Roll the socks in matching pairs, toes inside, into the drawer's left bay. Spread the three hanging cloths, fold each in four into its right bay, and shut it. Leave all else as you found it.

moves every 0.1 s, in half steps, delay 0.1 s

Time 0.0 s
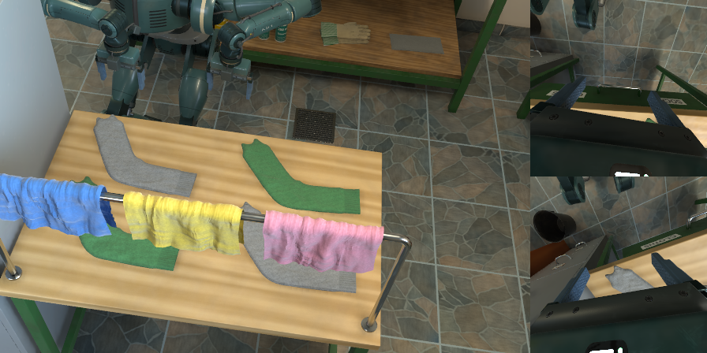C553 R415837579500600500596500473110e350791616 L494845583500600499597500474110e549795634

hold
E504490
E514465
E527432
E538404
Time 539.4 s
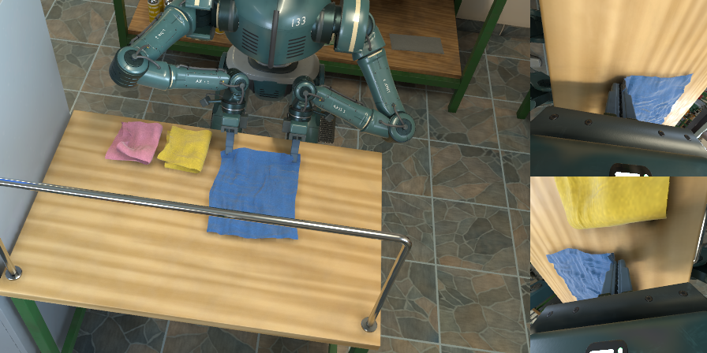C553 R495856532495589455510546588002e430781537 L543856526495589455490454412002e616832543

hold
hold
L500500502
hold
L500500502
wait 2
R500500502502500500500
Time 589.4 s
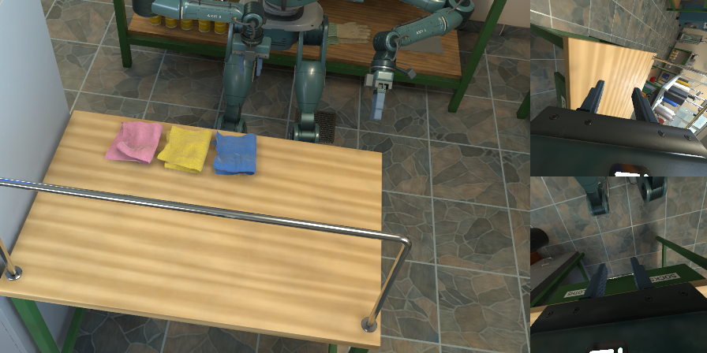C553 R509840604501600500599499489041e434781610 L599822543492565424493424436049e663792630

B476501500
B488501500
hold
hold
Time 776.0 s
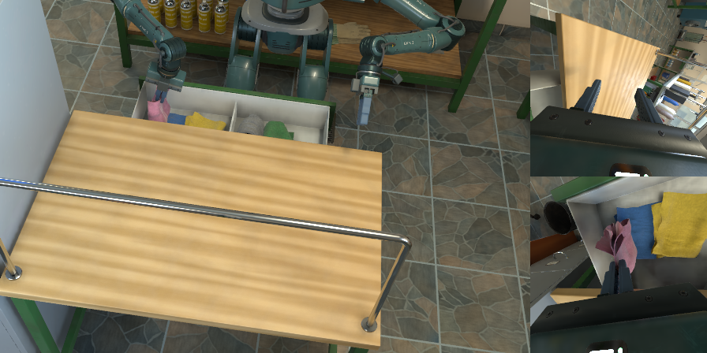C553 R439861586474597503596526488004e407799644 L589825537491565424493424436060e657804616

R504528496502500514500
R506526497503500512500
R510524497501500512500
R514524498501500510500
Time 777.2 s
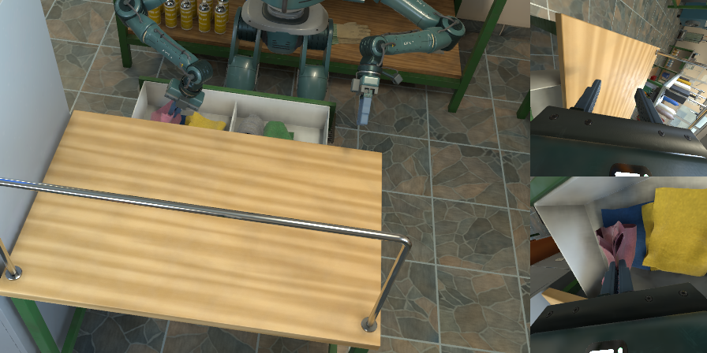C553 R449875585457590505590543489004e416810631 L589825537491565424493424436060e657804616

R522518497500500504500
R522518497
R522520497
R522520497500500504500
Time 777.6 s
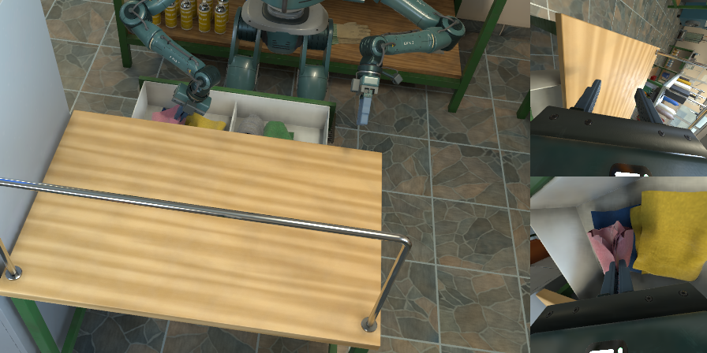C553 R454879584455589505589545489004e420814628 L589825537491565424493424436060e657804616

R522518497
R522516497500500504500
R522518497500500504500
R522520497
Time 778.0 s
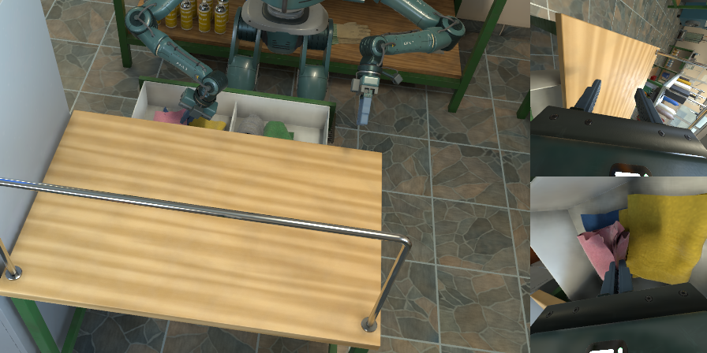C553 R458882584453588505587547489004e424817625 L589825537491565424493424436060e657804616

R522520497500500504500
R520518498
R518516498500500504500
R514514498
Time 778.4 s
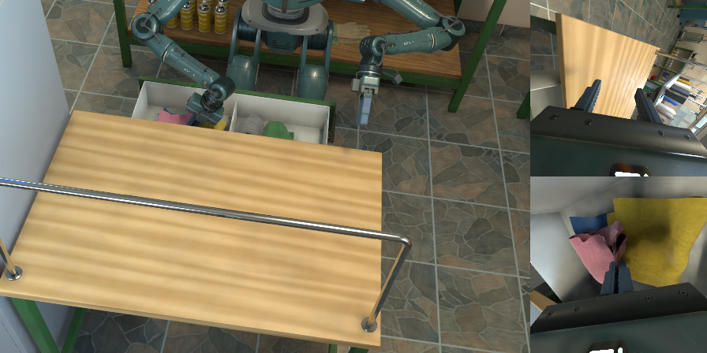C553 R463887583451587506586549489004e429820622 L589825537491565424493424436060e657804616

R510510499
hold
hold
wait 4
R500500500
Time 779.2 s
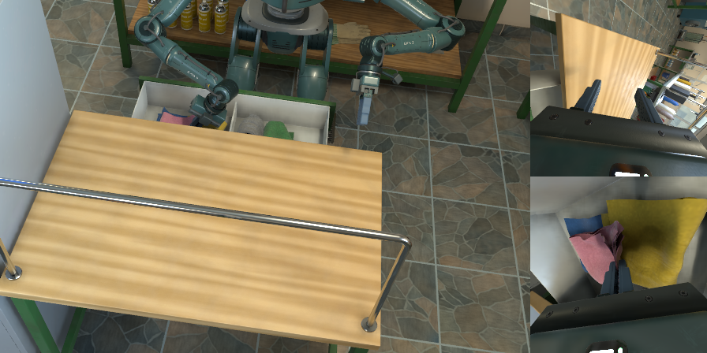C553 R464888583451587506586550489004e431822621 L589825537491565424493424436060e657804616

R502500500502498498500
R502500500502498496500
R502500500499498494510e492492501
R502500500499500490506
R500498500499500490506
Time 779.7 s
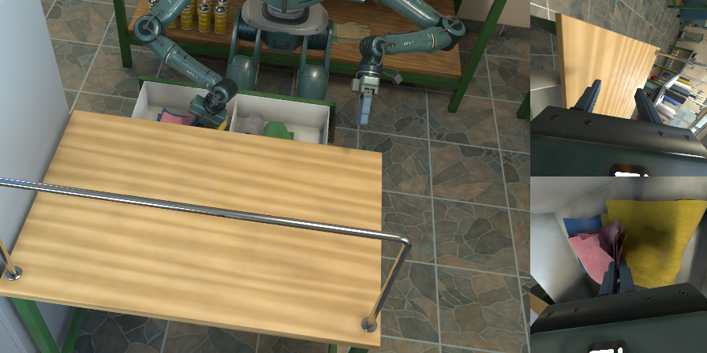C553 R465888583453588505588547490011e430821621 L589825537491565424493424436060e657804616

R500498500499500490500
R500498500499500488511
R504498500498500486500
R506498499498500486500
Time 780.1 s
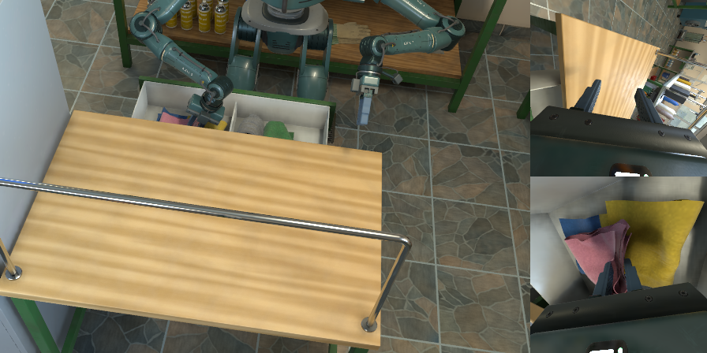C553 R465888583460592505591540490021e427820623 L589825537491565424493424436060e657804616

R512500499498500484500
R516502498498500482503
R520502498498500482500
R522500497498500482500
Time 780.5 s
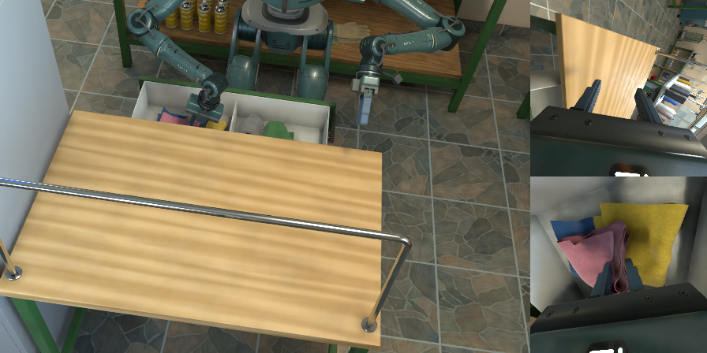C553 R467888583471596504595529490024e425819626 L589825537491565424493424436060e657804616

R524500497498500484500
R522500497498500486500
R522500497499500488500
R520500498499500490500
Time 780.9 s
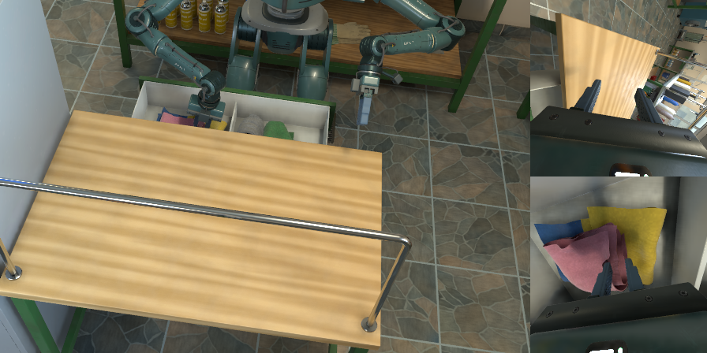C553 R472888582482598502598518489024e424820627 L589825537491565424493424436060e657804616

R516498498499500490500
R512494499499500492500
R508484499499500492500
R504474500499500494503
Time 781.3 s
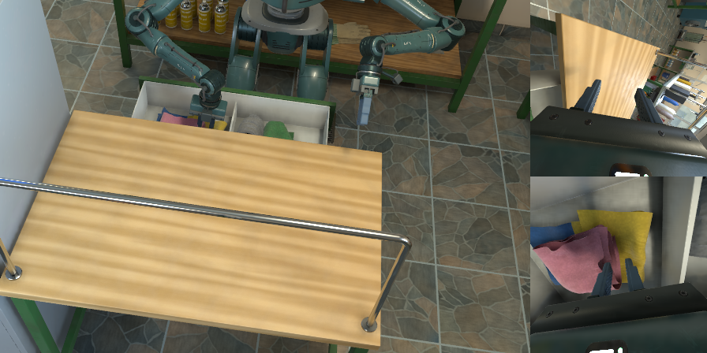C553 R475887582489599501599511489024e424820628 L589825537491565424493424436060e657804616

R502464500499500494500
R504460500499500494504
R502458500
R498456500500500496500
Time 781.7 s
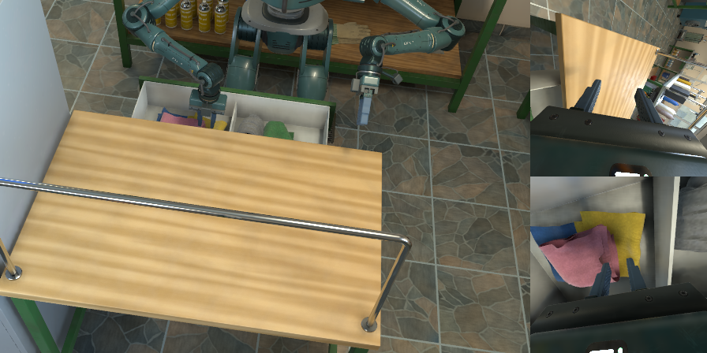C553 R476880582494600501599506489028e422818629 L589825537491565424493424436060e657804616

R496450498499500494500e484474502
R494446499499500494504
R492442499500500496500
R490444499500500496500
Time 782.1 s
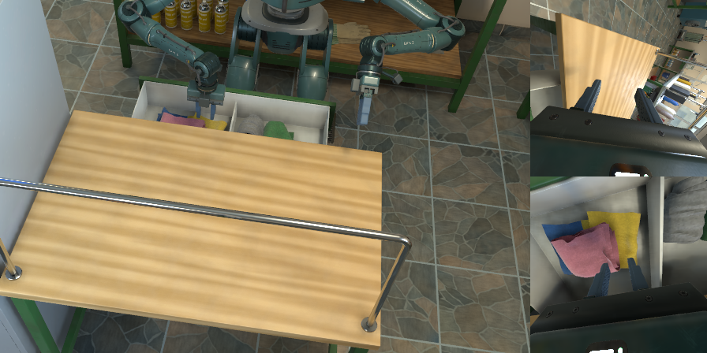C553 R475870581497600500599503489032e419813629 L589825537491565424493424436060e657804616

R492456499
R494472501
R498486500
hold
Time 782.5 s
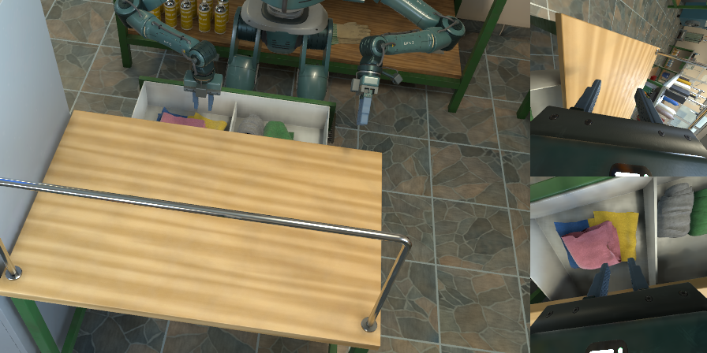C553 R474861581499600500599501489032e417809630 L589825537491565424493424436060e657804616

hold
hold
B495500500
B483500500
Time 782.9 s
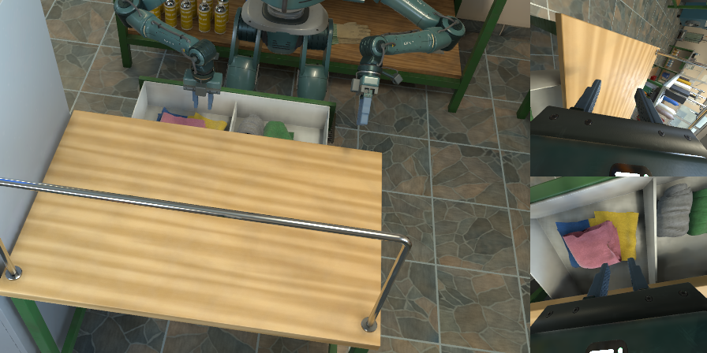C553 R474860581499600500599501489032e417809630 L589825537491565424493424436060e657804616

B468500500
B459500500
B461500499
B474500499
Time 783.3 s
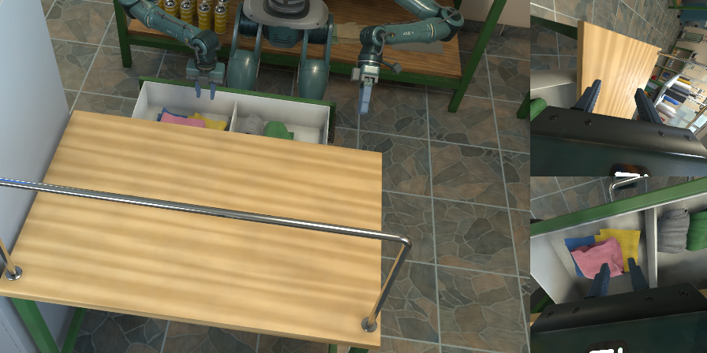C553 R475860595499600500599501489032e418809641 L591825551491565424493424436060e659804627

hold
hold
hold
hold
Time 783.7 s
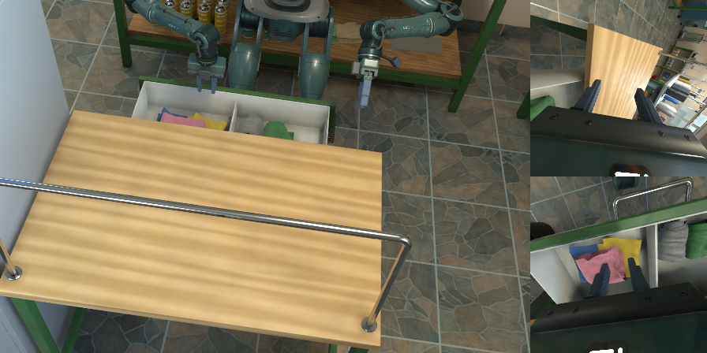C553 R476860599499600500599501489032e419809648 L591825554491565424493424436060e659804634

hold
hold
R500500500498496500500
R500498498494492503500
R500496498489486505500
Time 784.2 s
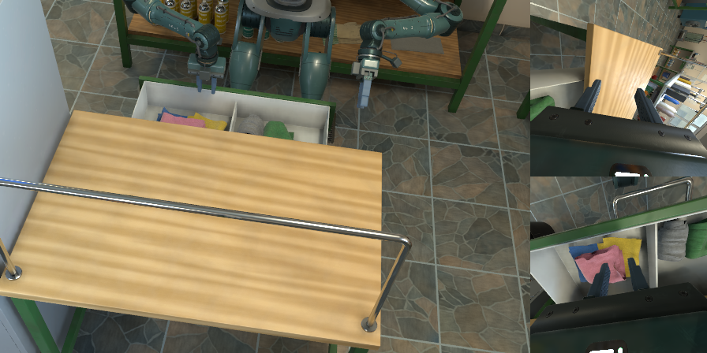C553 R476860599499600499599501490032e419809647 L591825554491565424493424436060e659804634

R500494496485478506500
R500492496483474506500
R502492496483474506500
R502494498483474506500
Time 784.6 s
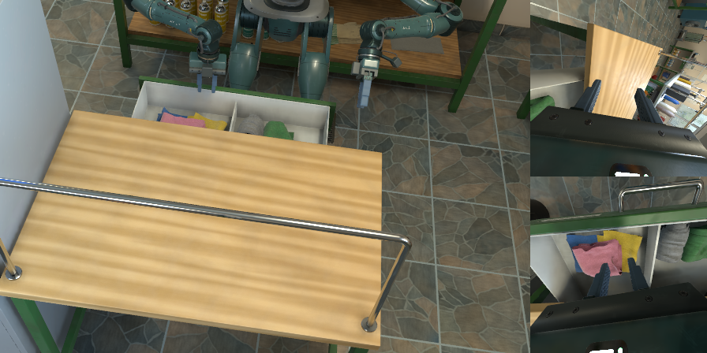C553 R476859598496599489600504504032e417808649 L591825555491565424493424436060e659804634

R502494498483474506503
R502494498481474508500
R502494498481474508500
R502494500483472506500
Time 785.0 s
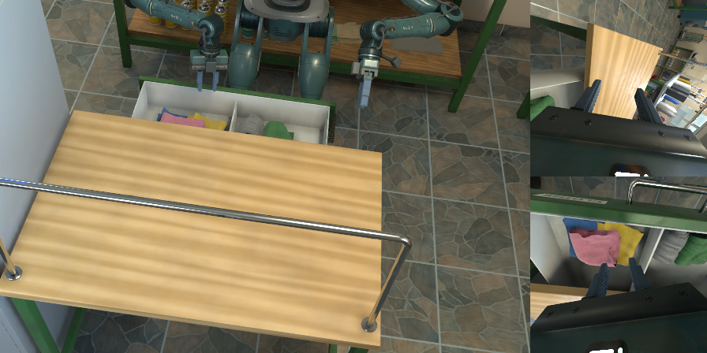C553 R476858597495597475597511521035e415807652 L591825555491565424493424436060e659804634

R502494500483472506500
R502496498481474506500
R504496498481474506500
R504496500483474508500
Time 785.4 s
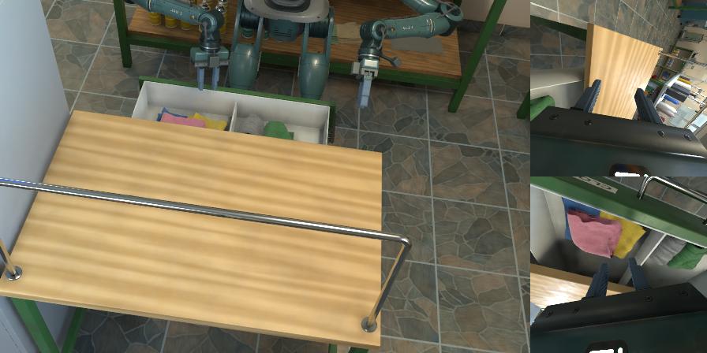C553 R476857597496592461590519538035e413806656 L591825555491565424493424436060e659804634

R504496502483474508500
R504496502481474506500
R504496502481474506500
R504496502483472508500
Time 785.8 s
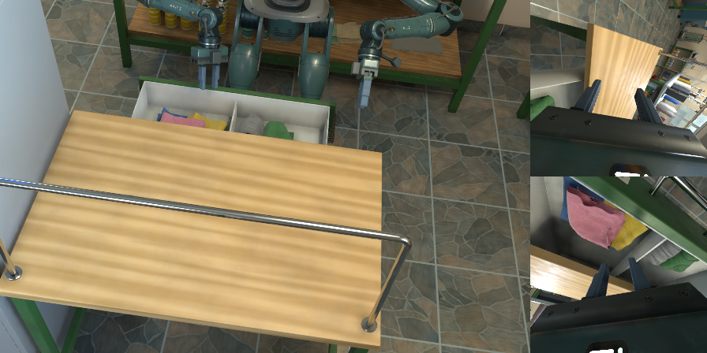C553 R477856597500586449581530551035e411805661 L591825555491565424493424436060e659804634

R504498502483472508500
R506498503483474506500
R507498505481474506500
R505498505481474506500
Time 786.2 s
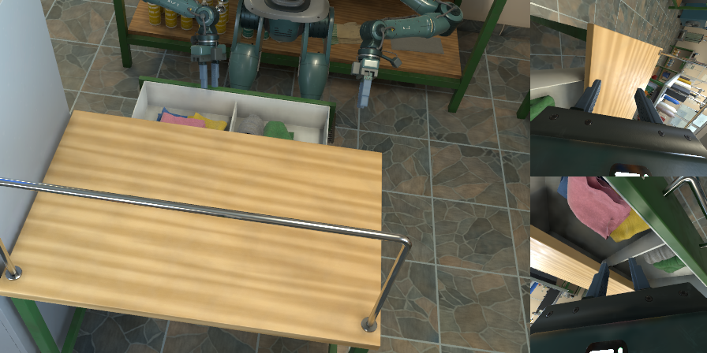C553 R478855598507579439567541561035e409803666 L591825555491565424493424436060e659804634

R507498507483472506503
R507498507483474506500
R507500509481474508500
R507500509481474506500
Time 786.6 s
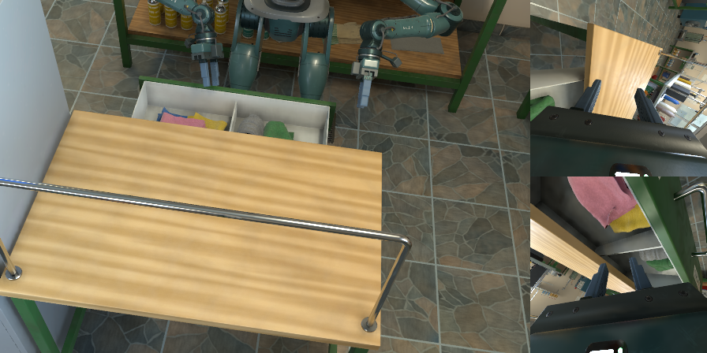C553 R480855599517571431553553567038e407800673 L591825555491565424493424436060e659804634

R507500511483472506500
R508500513483474506500
R508500517481474508500
R510502519481474506500
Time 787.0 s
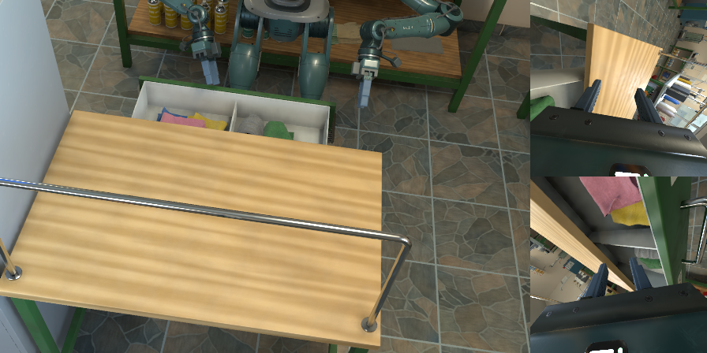C553 R481855602527562426537564568038e405797679 L591825555491565424493424436060e659804634

R510502521483474506500
R511508527485474506500
R512514537485476506500
R514524553485478506500
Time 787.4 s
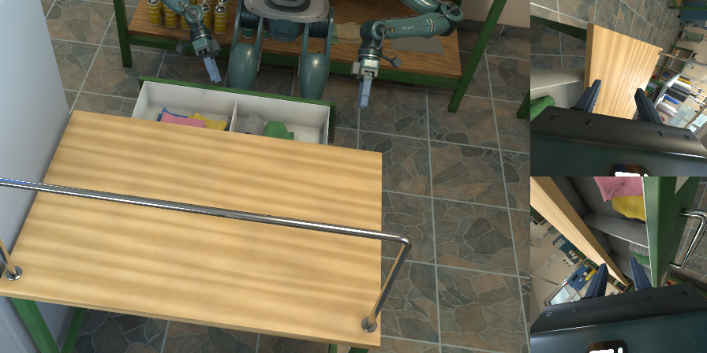C553 R484855606539554425521574564038e405794684 L591825555491565424493424436060e659804634

R515534563487480506500
R515542561489484505500
R512546549490488503500
R511550541
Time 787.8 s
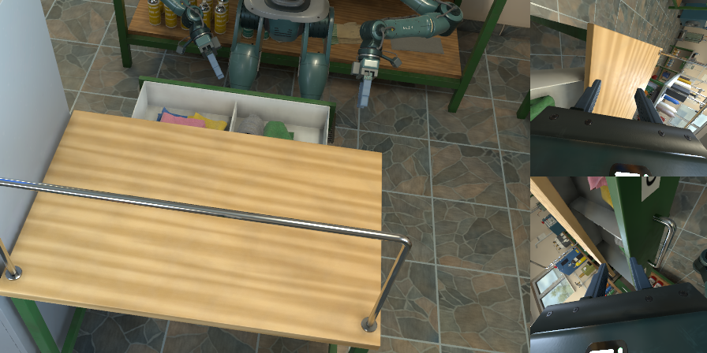C553 R487862618547548426509581559038e405794687 L591825555491565424493424436060e659804634

R508554535
R505558528e509536489
R505560524
R504548514
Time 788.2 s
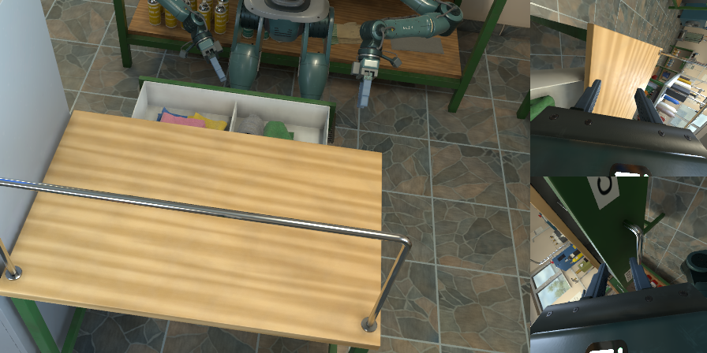C553 R488873626549547426507582557038e406801687 L591825555491565424493424436060e659804634

R503534510
R500516504
hold
hold
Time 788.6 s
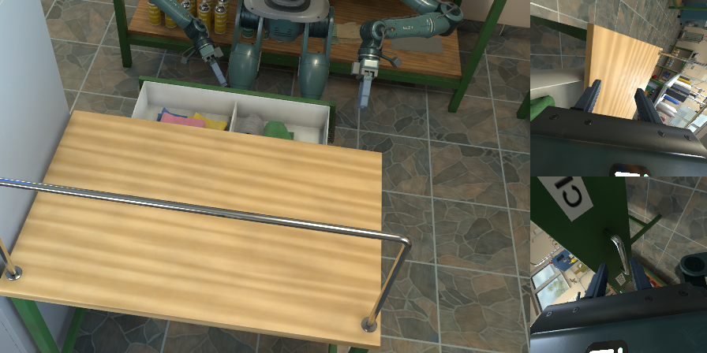C553 R489881628549547426507582557038e408806686 L591825555491565424493424436060e659804634

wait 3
R500498498
hold
R500500498
hold
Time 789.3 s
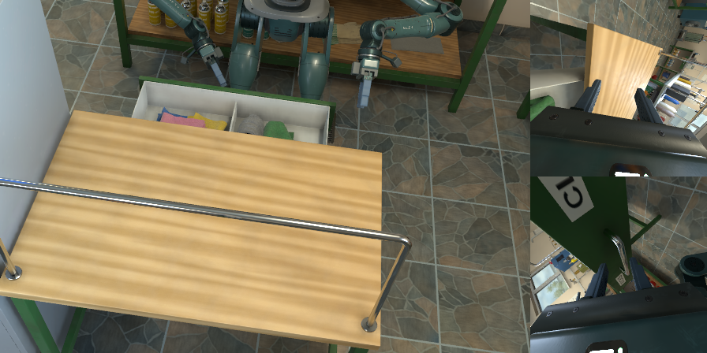C553 R489881628549547426507582557038e407806686 L591825555491565424493424436060e659804634

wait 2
R502504500
R506508497500498500500
R506510497
R505510495
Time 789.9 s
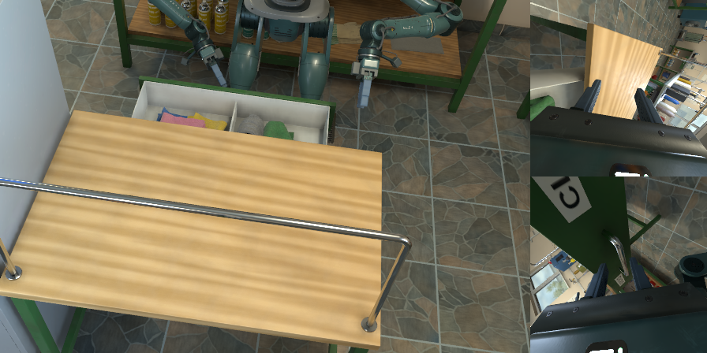C553 R490882628550547427507582557038e408807685 L591825555491565424493424436060e659804634

R506510497
R506510497
R505510495
R507508495
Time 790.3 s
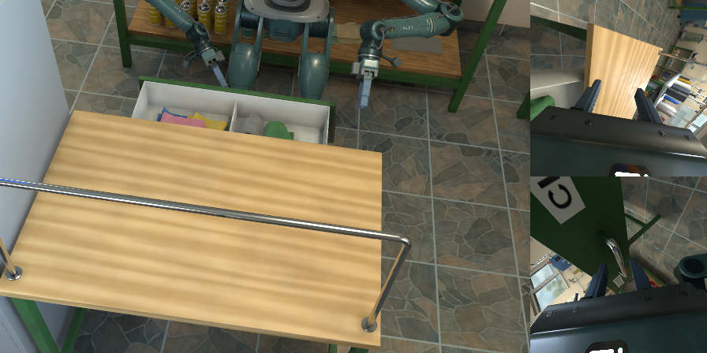C553 R491884627550547427507582557038e409809685 L591825555491565424493424436060e659804634

R507508493
R505508493
R505508493
R507506493
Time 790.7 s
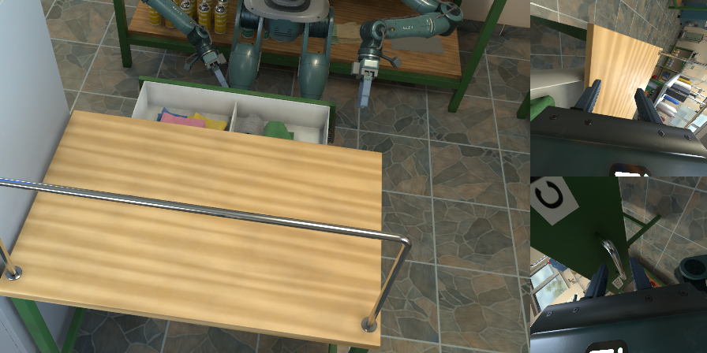C553 R492886626550547427507582557038e410812684 L591825555491565424493424436060e659804634

R507506493
R505506491
R505506491
R505504491
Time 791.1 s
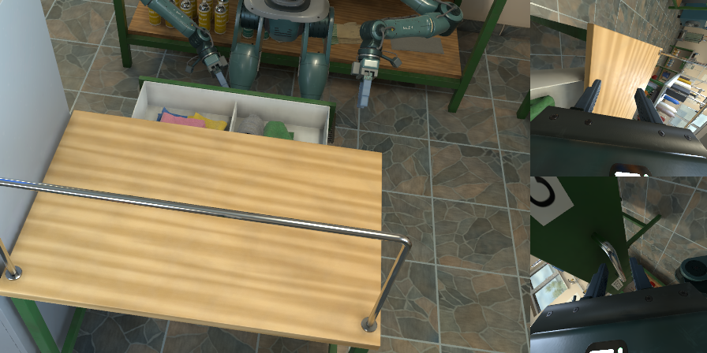C553 R493887624550547427507582557038e410814683 L591825555491565424493424436060e659804634

R505504491
R505504491500500502497
R505504491
R505504491
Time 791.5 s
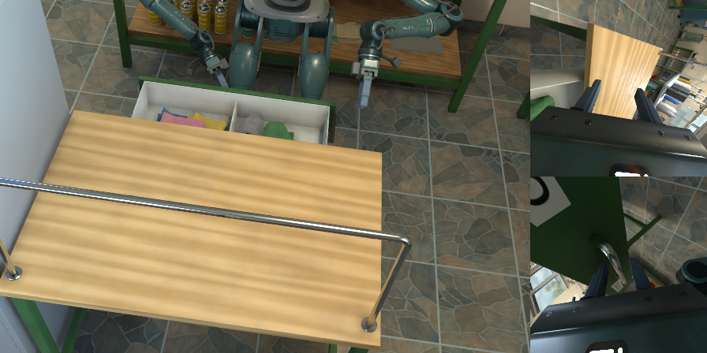C553 R495888622549547427506582557035e411815682 L591825555491565424493424436060e659804634

hold
hold
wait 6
R500500502
hold
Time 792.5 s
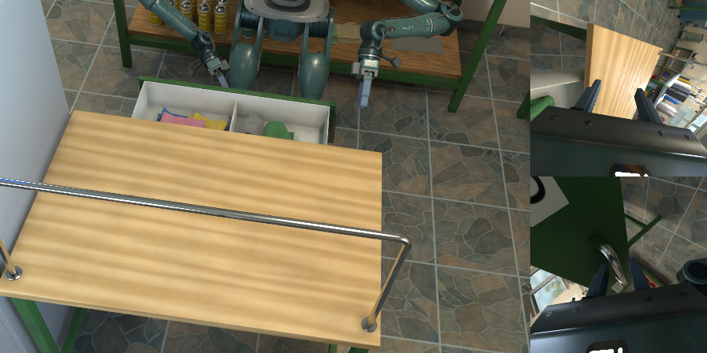C553 R495888621549547427506582557035e412816681 L591825555491565424493424436060e659804634

hold
hold
R500500500500500500464
hold
hold
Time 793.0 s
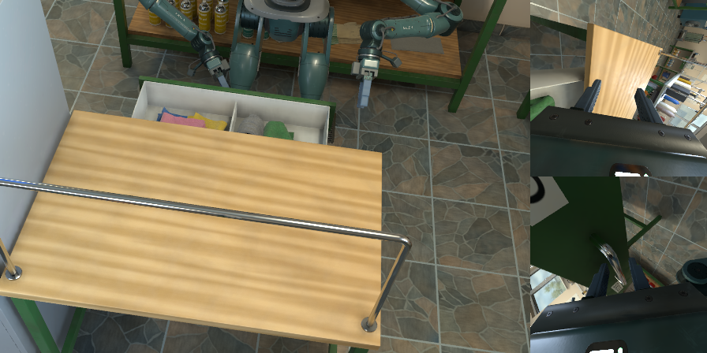C553 R495888621549547427506582557032e412816681 L591825555491565424493424436060e659804634

hold
hold
hold
hold
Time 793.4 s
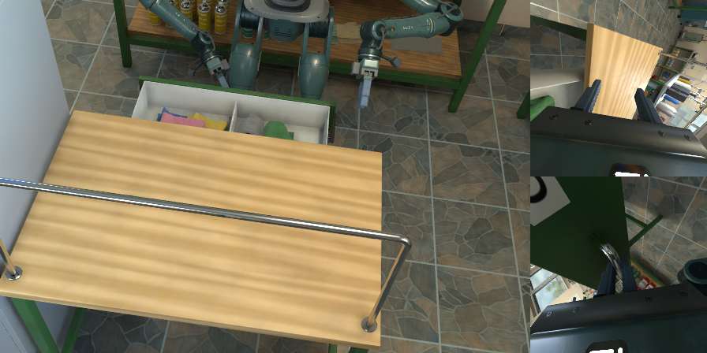C553 R495888621549547426507582556011e412816681 L591825555491565424493424436060e659804634

hold
R500504500
R500504498
R499504492
R498504482
R497504472
R496504462
R495504460
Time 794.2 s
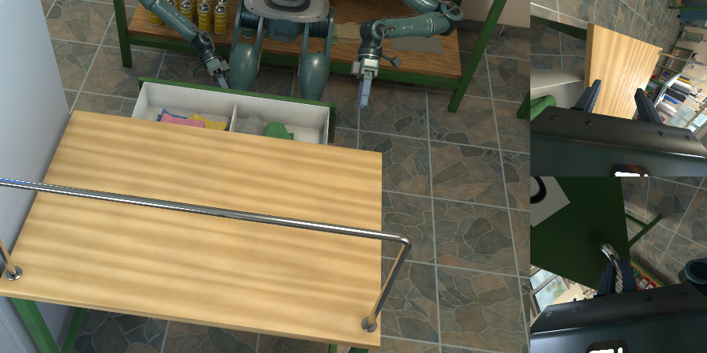C553 R495888619550547427507582557011e412816681 L591825555491565424493424436060e659804634

R495504460
R496504462
R496504462
R496504462
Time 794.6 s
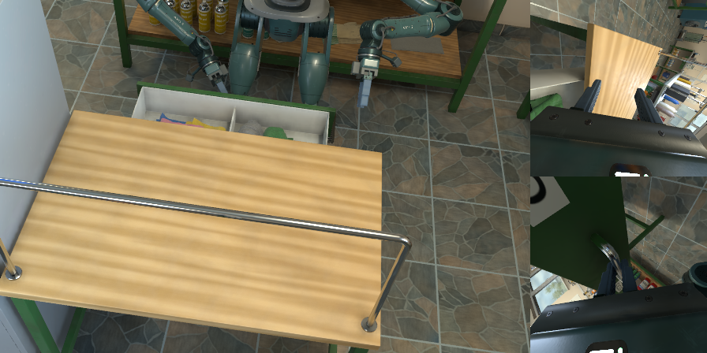C553 R494888614550547427507582557011e412817679 L591825555491565424493424436060e659804634

R495504460
R495504460
R495502460
R496502462
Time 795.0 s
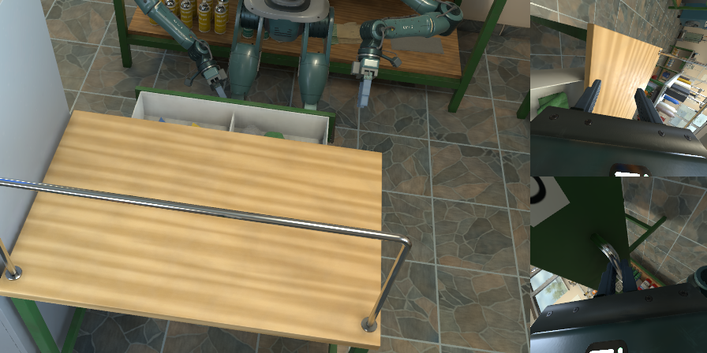C553 R494888608550547427507582557011e413817677 L591825555491565424493424436060e659804634

R496502462
R495502460
R495502460
R495502460
